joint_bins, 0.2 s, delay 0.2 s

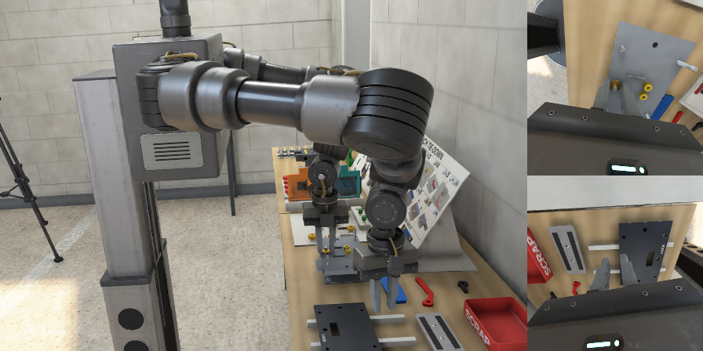R joints 91 37 -124 113 -58 -11 61, 438 -279 95, 0 0 -100, -98 -19 0, 19. L joints 79 0 -116 106 -68 -17 105, 366 32 62, 0 0 -100, 100 0 0, 20. Torso joints 859. Base. Camera 232 -1069 637, -1 95 -32, 100 -1 -6

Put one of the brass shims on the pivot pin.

128 128 128 128 128 128 128 45 128 128 128 128 128 128 128 0 128 128 128 128
